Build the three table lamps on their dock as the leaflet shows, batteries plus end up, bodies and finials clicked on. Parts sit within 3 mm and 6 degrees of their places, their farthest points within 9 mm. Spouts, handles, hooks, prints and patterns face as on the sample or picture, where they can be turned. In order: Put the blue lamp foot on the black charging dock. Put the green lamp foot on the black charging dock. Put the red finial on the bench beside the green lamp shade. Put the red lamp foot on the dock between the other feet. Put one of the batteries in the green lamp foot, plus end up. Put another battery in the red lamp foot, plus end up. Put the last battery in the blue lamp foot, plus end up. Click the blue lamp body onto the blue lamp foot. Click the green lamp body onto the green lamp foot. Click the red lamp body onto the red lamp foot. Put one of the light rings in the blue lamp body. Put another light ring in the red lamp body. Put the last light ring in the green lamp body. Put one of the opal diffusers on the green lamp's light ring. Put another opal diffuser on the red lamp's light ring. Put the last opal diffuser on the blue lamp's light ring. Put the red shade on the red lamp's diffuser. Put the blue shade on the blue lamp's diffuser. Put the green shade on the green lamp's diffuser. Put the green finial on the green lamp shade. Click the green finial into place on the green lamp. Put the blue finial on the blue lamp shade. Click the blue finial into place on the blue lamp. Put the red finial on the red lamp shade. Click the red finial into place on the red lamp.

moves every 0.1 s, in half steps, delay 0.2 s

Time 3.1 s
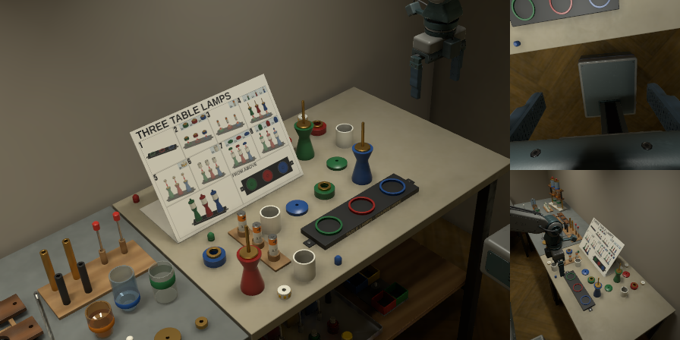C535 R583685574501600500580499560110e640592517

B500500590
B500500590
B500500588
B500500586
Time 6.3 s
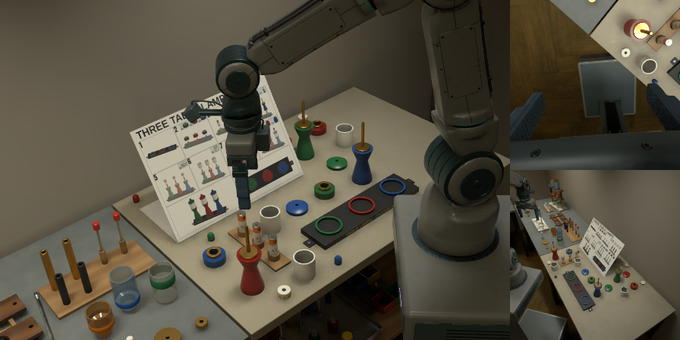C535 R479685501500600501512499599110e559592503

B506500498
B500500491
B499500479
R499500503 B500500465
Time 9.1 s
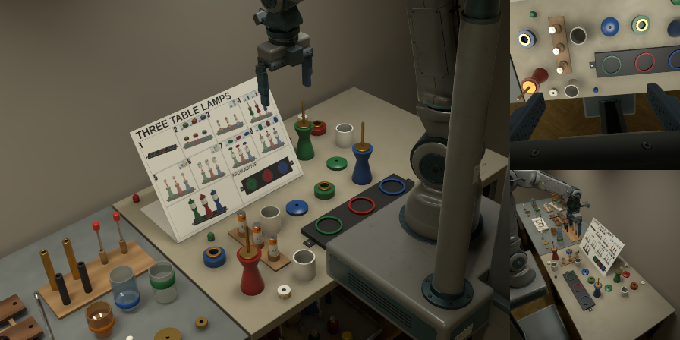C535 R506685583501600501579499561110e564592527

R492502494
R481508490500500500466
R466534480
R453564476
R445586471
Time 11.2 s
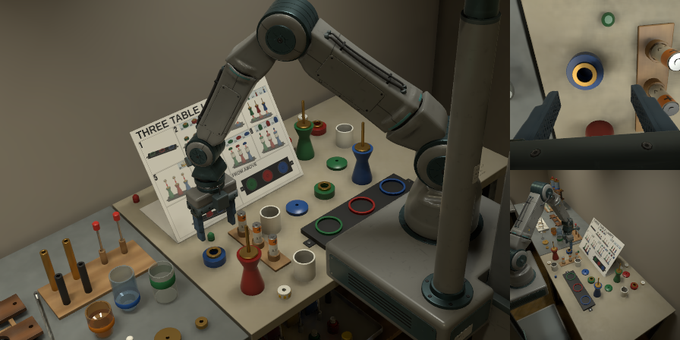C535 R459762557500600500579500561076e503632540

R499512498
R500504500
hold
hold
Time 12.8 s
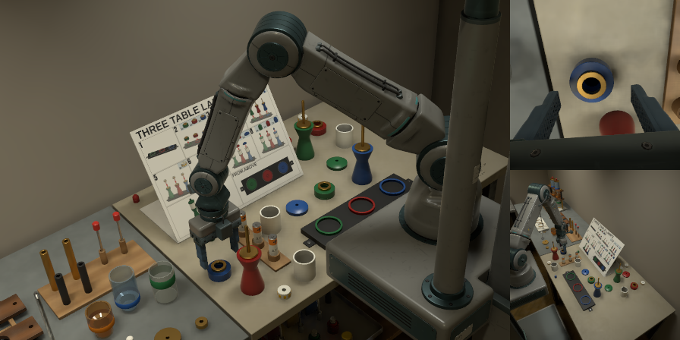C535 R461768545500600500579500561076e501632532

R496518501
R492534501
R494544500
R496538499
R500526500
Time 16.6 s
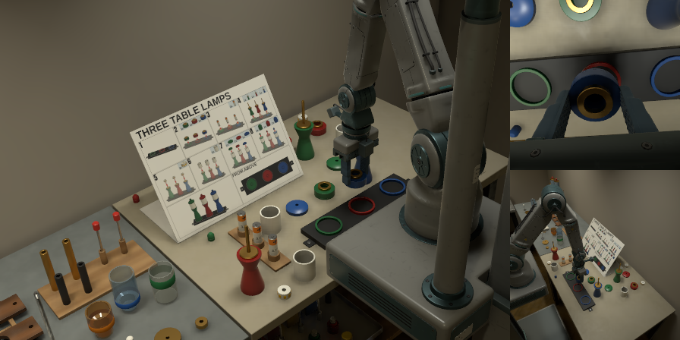C535 R552756599500600500579500561051e562613575

R591530553
R577538545
R551540531
R527536516
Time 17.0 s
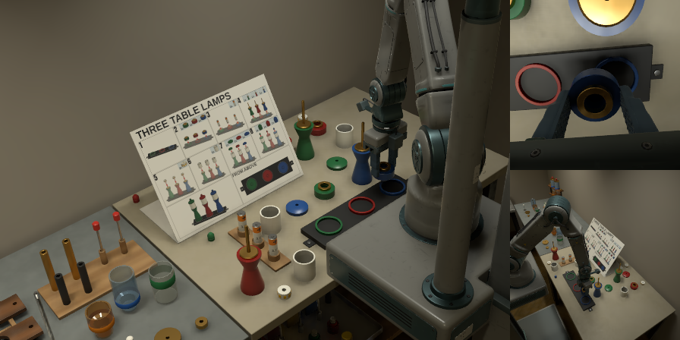C535 R571762609500600500579500561051e576619584

R508524506
R503512501
hold
hold
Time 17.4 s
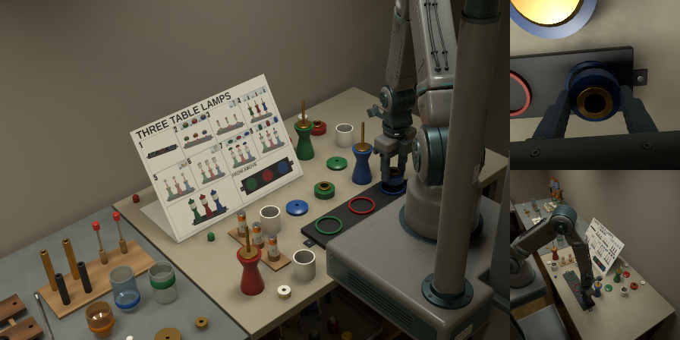C535 R574767611500600500579500561051e578624588

hold
R498502494
R497506491
R497512491
R497514492
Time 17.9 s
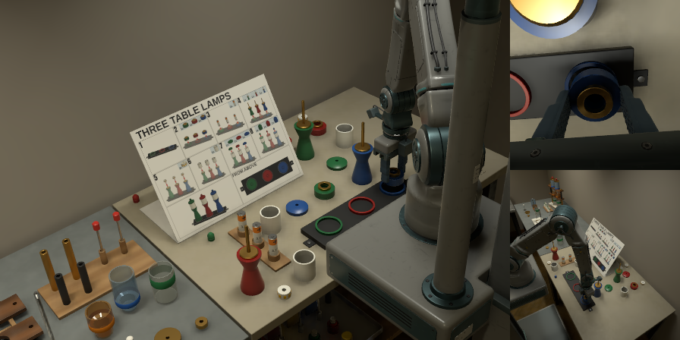C535 R574768611500600500579500561051e578624588

R501514496
R502512499
R500512500
R500512500
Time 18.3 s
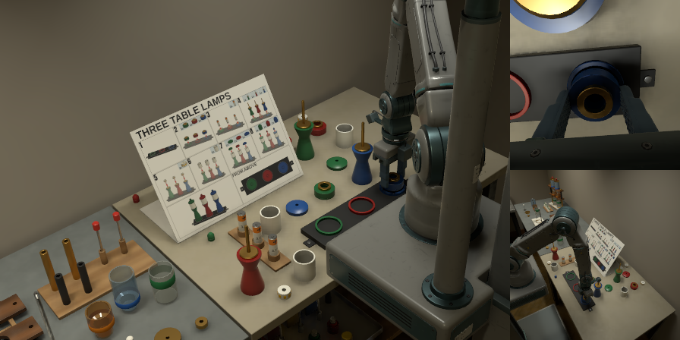C535 R574771610500600500579500561051e577626590

R500508500
hold
R500500500
hold
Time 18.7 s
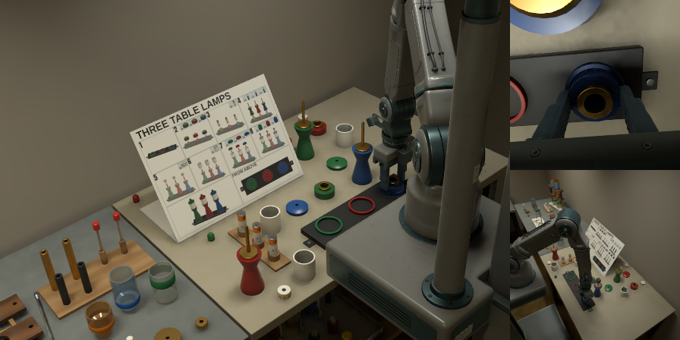C535 R574773610500600500579500561052e577628592

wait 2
R500500500500502500518
hold
R500500500500500500500
hold
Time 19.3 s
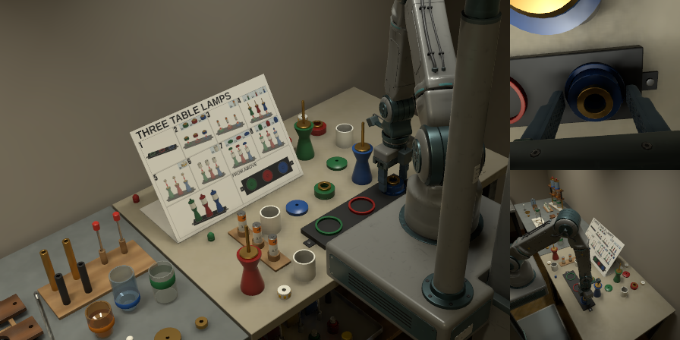C535 R574773610500600500580500560069e577628592

R500490500
R500472500
R493454498500500500507
R483442493
R460448489
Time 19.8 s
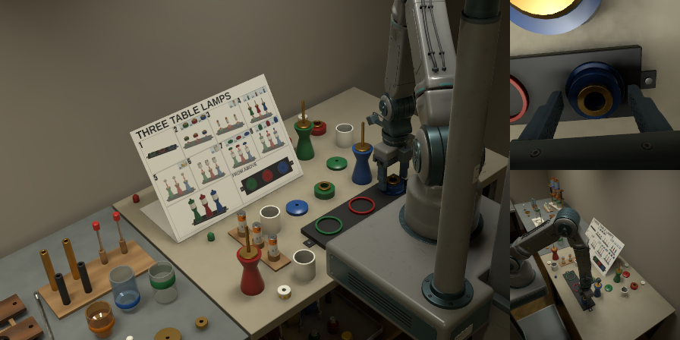C535 R574769610500600500579500561069e577624588

R435468483
R410490481
R397504485
R392512502
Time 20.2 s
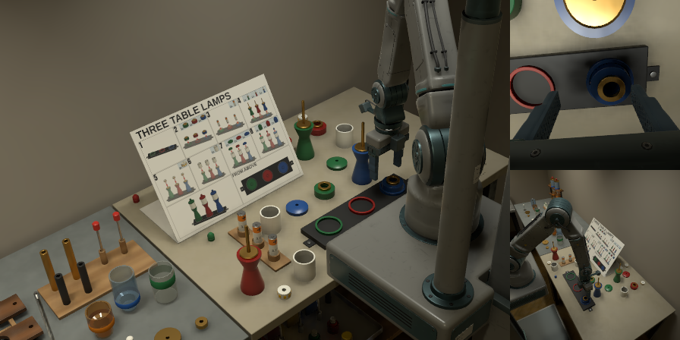C535 R564761607500600500579500561076e569618582

R394516518
R401516533
R414514539
R434516534
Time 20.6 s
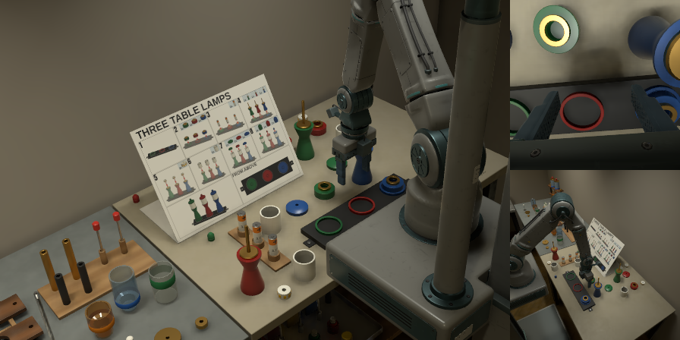C535 R543763609500600500579500561076e553622582

R456518524
R477518512
R491512505
hold
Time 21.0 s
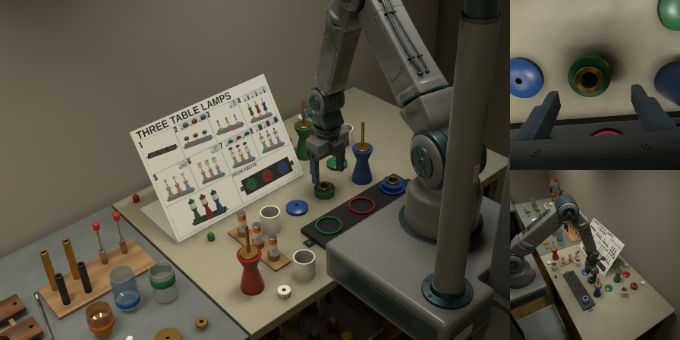C535 R530767615500600500579500561076e547628584

hold
hold
R499518498
R499536496
R499544496
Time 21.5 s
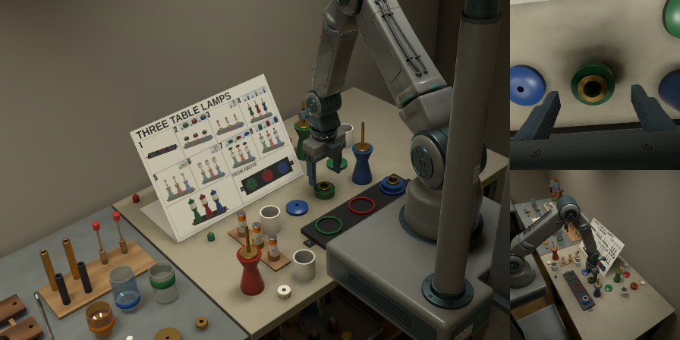C535 R530768615500600500579500561076e546629585

R499538498
R499526498
R499514498
hold
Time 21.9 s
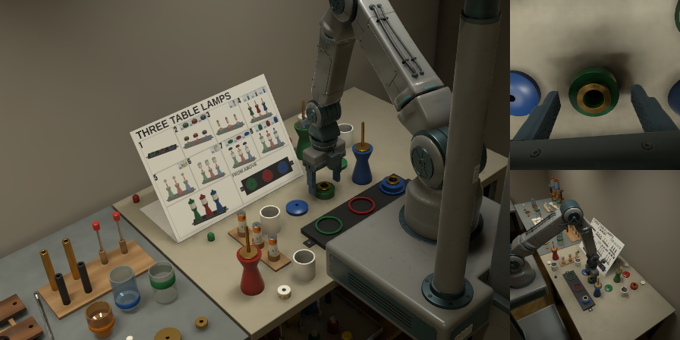C535 R530776614500600500579500561076e544635589

hold
R501500502500500500472
hold
R500500500
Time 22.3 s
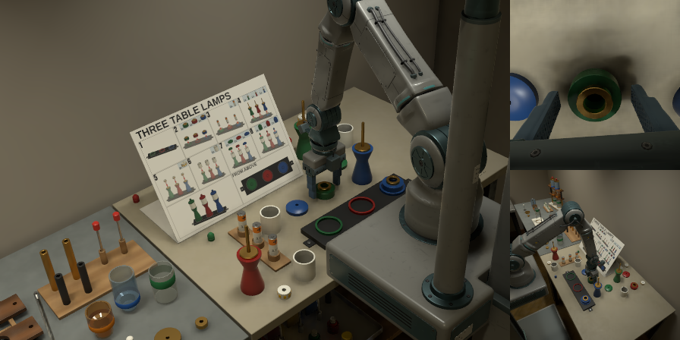C535 R529777614500600500579500561076e544635589

hold
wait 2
R499484498500500500490
R499468492
R499454468
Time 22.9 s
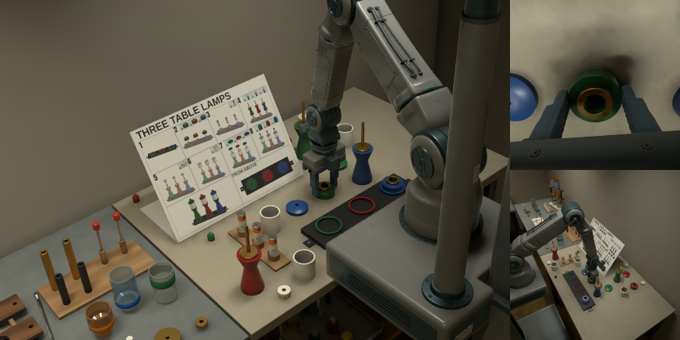C535 R530777614500600500579500561055e544635589

R501452442
R499462420
R498474405
R498486397
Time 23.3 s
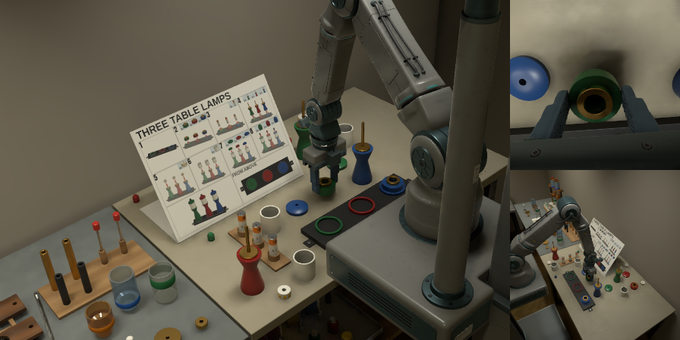C535 R529768607500600500579500561055e543625581

R498490397
R499496407
R498500422
R498508446
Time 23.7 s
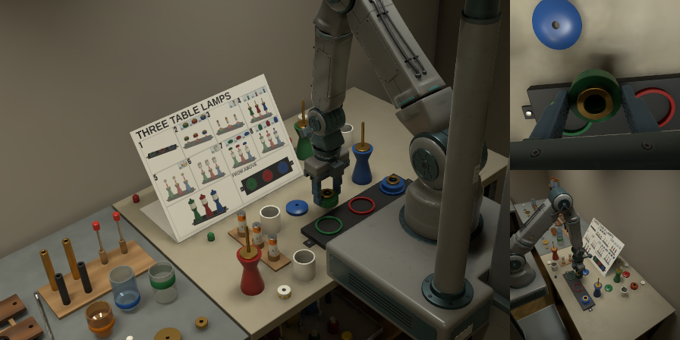C535 R529766586500600500579500561055e537620572

R499512466
R501510485
R501506496
R500502500
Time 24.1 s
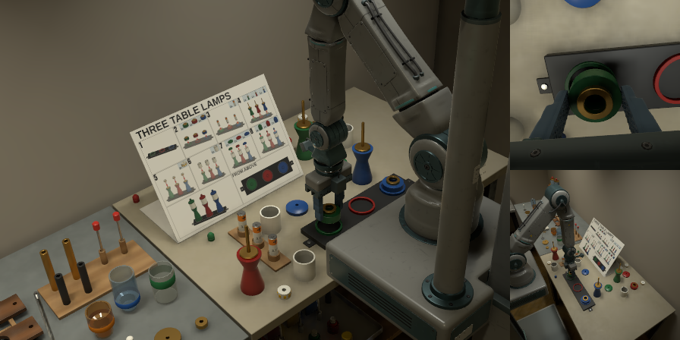C535 R528767576500600500579500561055e533621570

hold
hold
R497508499
R495516498
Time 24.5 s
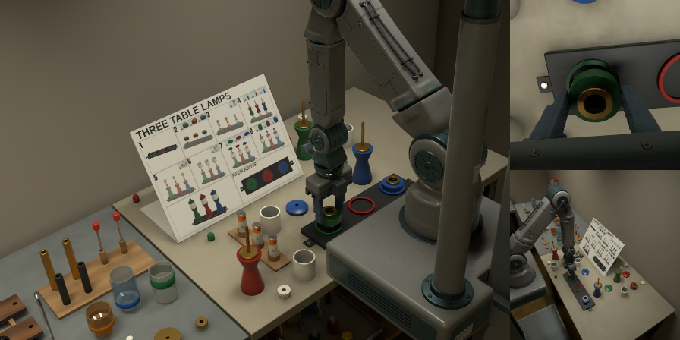C535 R528768576500600500579500561055e533621570

R497518497
R499514498
R500512500
R500512500
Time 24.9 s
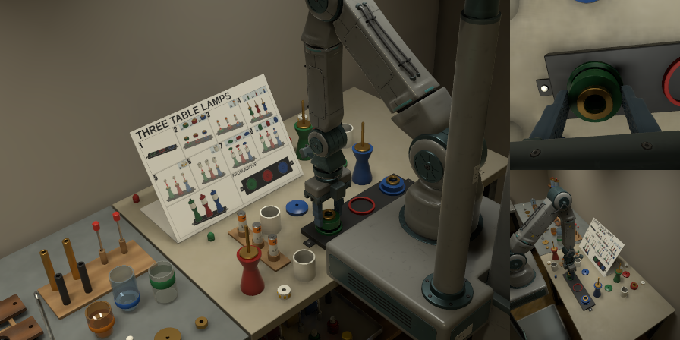C535 R528771575500600500579500561055e531625571

R500508500
R500504500
hold
R500500500
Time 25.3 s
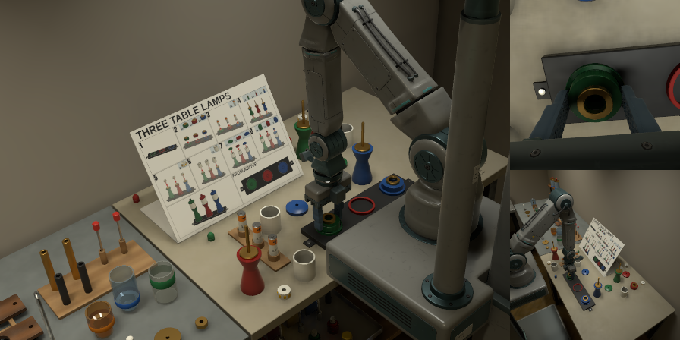C535 R528773575500600500579500561055e530626573

hold
hold
R500502500500500500515
hold
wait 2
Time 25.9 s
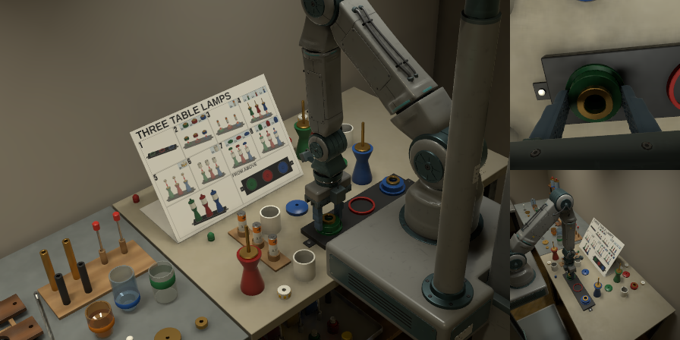C535 R528773575500600500579500561070e530627573

R500490500
R500472500
R499444498500502500467
R496416499
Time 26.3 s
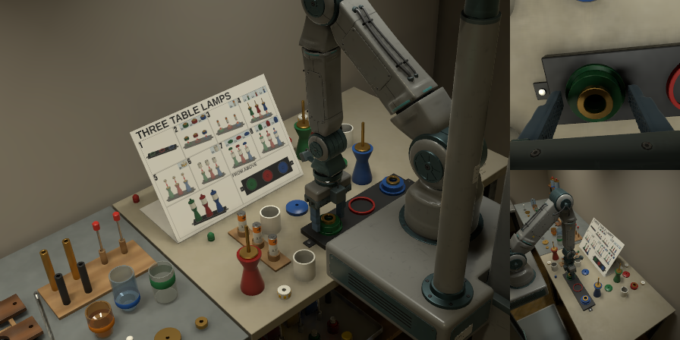C535 R527771575500600500579500561070e531625571

R487398500500504500500
R477392502499508498500
R466394501497512499500
R456398503497514499500
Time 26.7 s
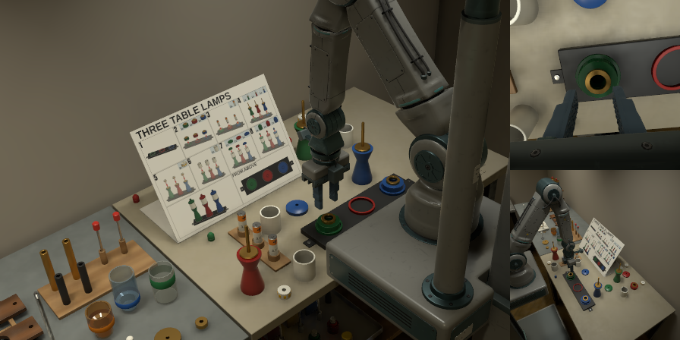C535 R525752576500600500581500558037e540609557

R444406505497516499500
R434412504497518499500
R423420504497518499500
R415428505497516499500
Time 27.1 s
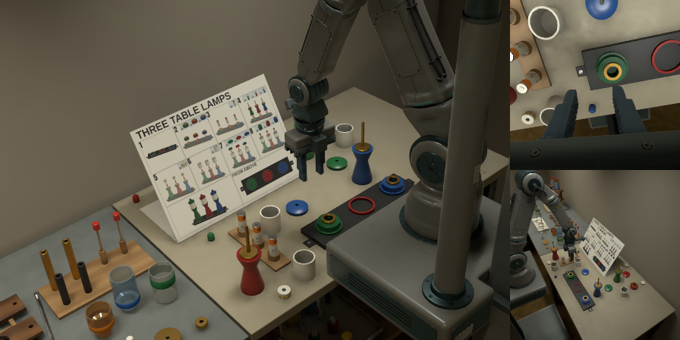C535 R514732576501600499587500549037e547600543

R408438505497516499500
R403446507498516501500
R400452506498518501500
R396456507498518501500
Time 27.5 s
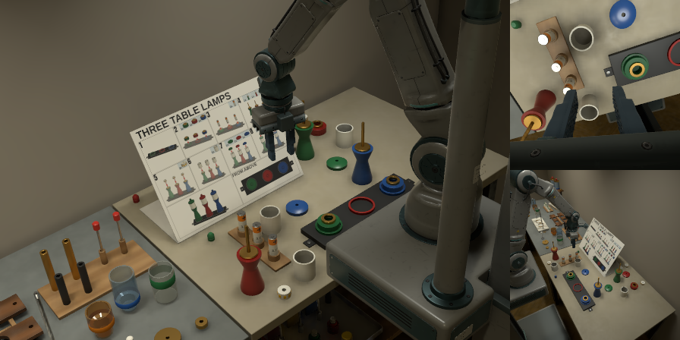C535 R496719577501600497593500538037e545599539

R394462508497516499500
R393470508497516499500
R396476507498516501500
R402480505498514501500
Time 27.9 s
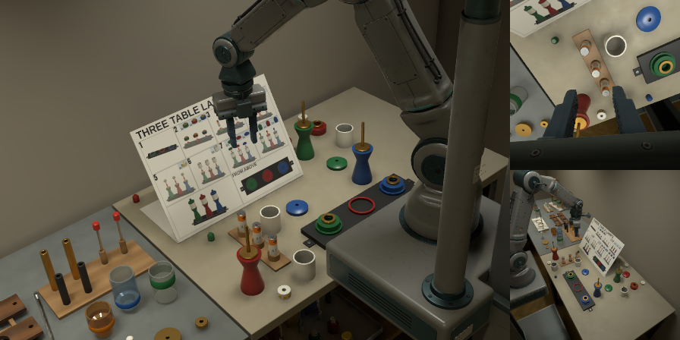C535 R475711579502600496596499526037e535604540

R421486505498512501500
R442494504500508500500
R467498503501506502500
R484498502
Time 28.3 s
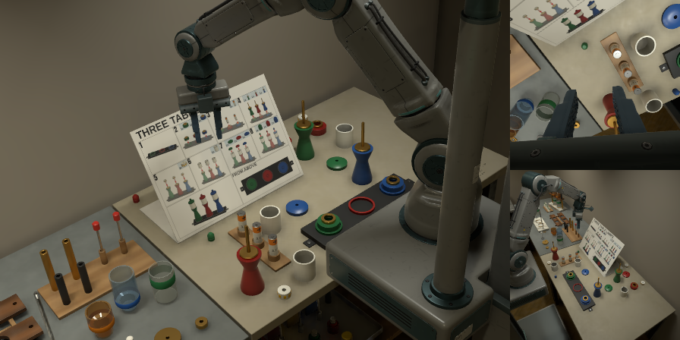C535 R458708580502600495598499518037e525611542

hold
R498500501500500500500
hold
hold
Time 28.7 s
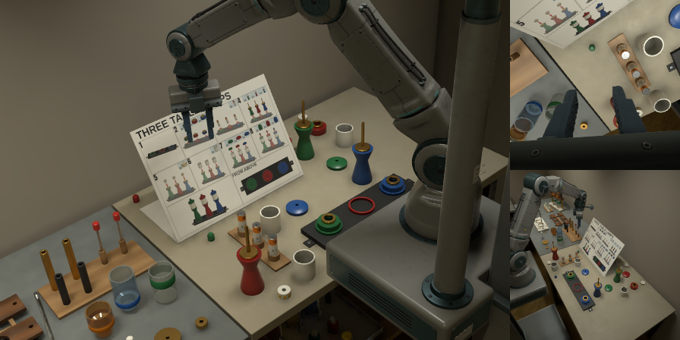C535 R456708580501600495599500517037e524612542

hold
B503500500
B514500500
B529500500
B544500500
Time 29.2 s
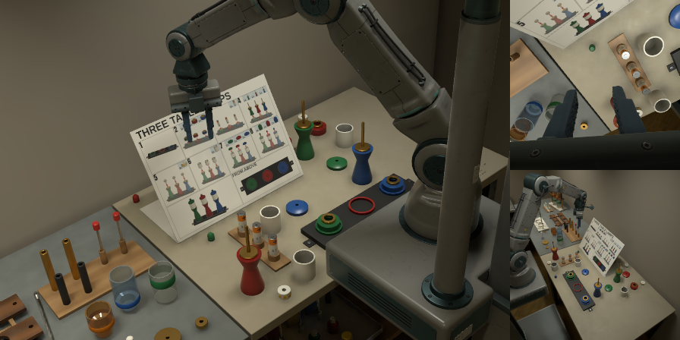C535 R455707581501600495599500517037e523612544

B554500500
B561500500
B564500500
B562500500
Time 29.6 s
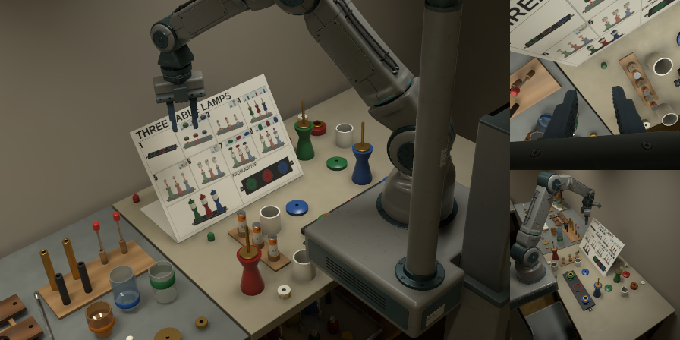C535 R442708598501600495599500517037e511612560

B555500500
B545500500
B532500500
B516500500
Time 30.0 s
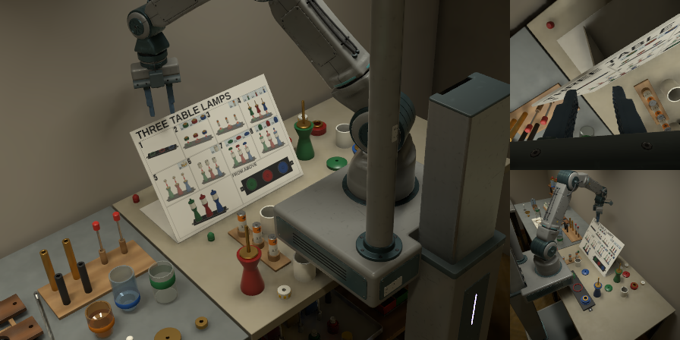C535 R428708616501600495599500517037e496612578

hold
hold
hold
hold
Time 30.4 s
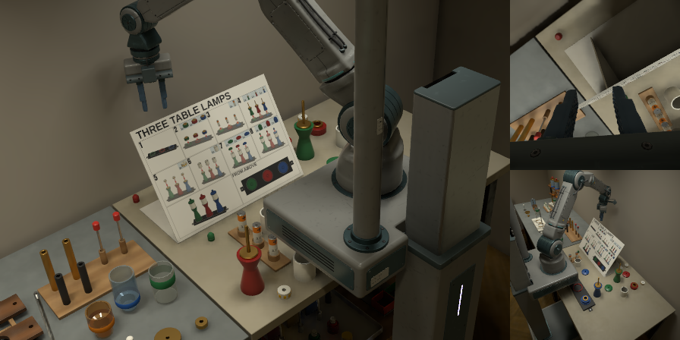C535 R426707619501600495599500517037e494612581

hold
hold
R484500502500502500500
R462502505498506501500
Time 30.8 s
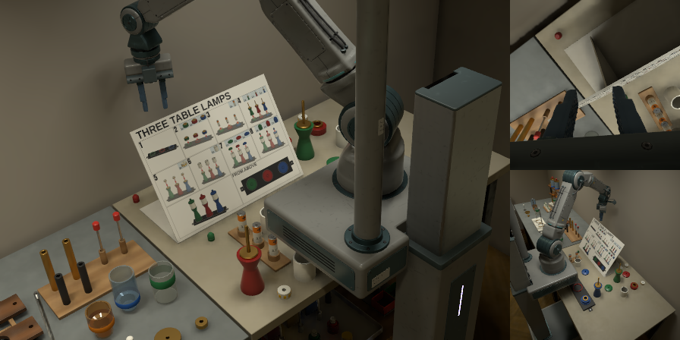C535 R426708619501600495599500517037e494612581

R433512509497508499500
R417524510497510499500
R414544509500508500500
R427560509501506502500
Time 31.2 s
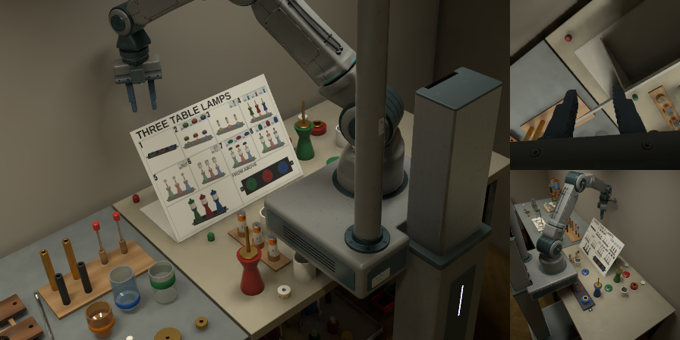C535 R414710621501600494599499511037e485620584

R450570507
R468572505
R484558503
R492538503
